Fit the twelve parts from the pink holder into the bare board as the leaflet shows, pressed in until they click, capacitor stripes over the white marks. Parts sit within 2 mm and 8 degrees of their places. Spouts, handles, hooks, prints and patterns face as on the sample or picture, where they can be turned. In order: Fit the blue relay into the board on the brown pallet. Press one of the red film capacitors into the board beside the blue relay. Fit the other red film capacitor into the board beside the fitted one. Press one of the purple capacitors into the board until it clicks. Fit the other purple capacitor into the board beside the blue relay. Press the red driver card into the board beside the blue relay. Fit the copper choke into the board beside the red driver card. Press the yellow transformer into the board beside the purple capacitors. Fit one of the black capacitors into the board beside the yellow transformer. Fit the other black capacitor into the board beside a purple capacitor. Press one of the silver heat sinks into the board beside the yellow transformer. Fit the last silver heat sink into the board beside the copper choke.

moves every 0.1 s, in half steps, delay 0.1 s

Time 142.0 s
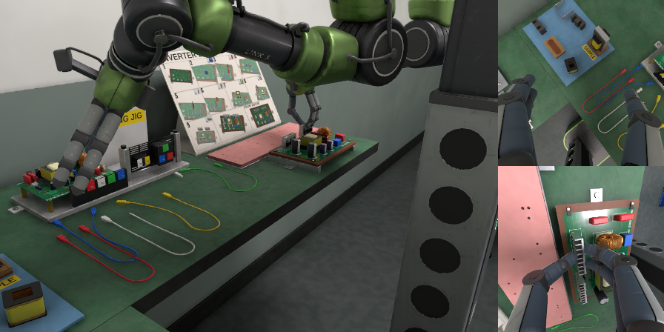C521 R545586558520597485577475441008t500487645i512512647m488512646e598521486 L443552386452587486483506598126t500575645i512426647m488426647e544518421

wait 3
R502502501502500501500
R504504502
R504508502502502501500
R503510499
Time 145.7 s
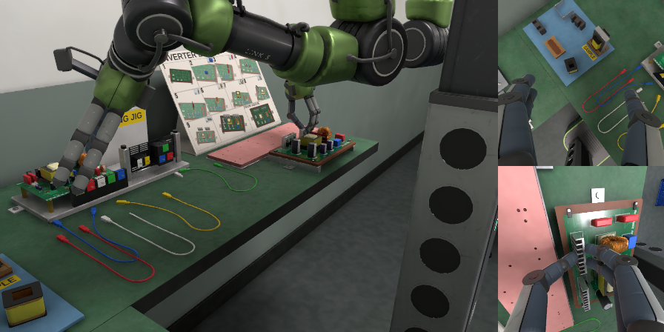C521 R545589559522596484575472440010t500487645i512514647m488514647e596521488 L443552386452587486483506598126t500575645i512426647m488426647e544518421

hold
hold
Rt500499501i500502500m500502500
R501496498t500498501
R501490498t500497501
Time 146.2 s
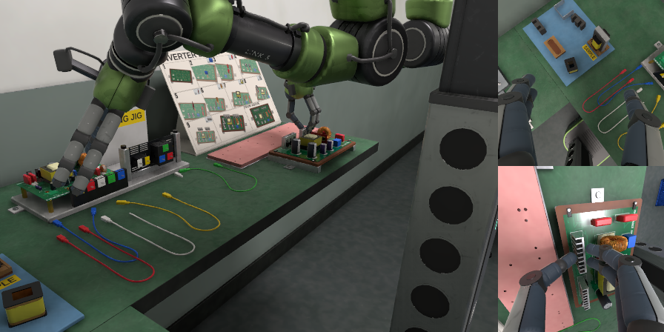C521 R545589559523596484575472440014t500485644i512516647m488516647e596521488 L443552386452587486483506598126t500575645i512426647m488426647e544518421

R501470498500496500500t500498501
R503444499500490504500
R503416497502472512500
R504396495505446524500
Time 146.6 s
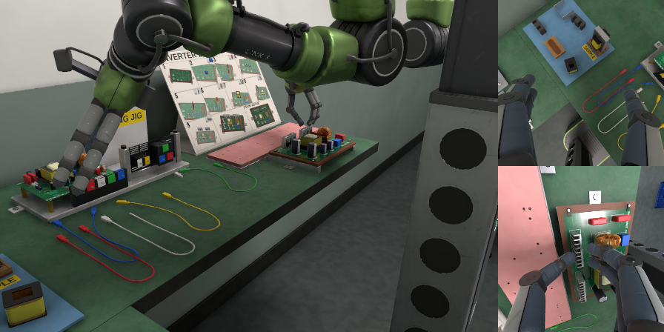C521 R545583559522596485578473443017t500482645i512517647m488517647e597521488 L443552386452587486483506598126t500575645i512426647m488426647e544518421

R506390496510418532500
R506400496519394538500
R506424496526386537500
R504454495528390531500
